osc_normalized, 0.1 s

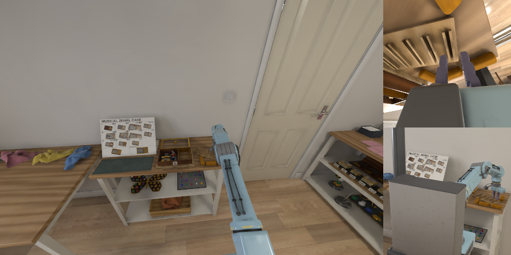R 769 -87 851, 0 0 -100, -44 -90 0, 24. Base. Camera 29 176 1534, 85 -8 -52, -10 -100 0

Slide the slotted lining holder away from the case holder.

[0.014, 0.011, -0.044, 0.000, 0.000, 0.000, 0.33, 0.000, 0.000, 0.000]
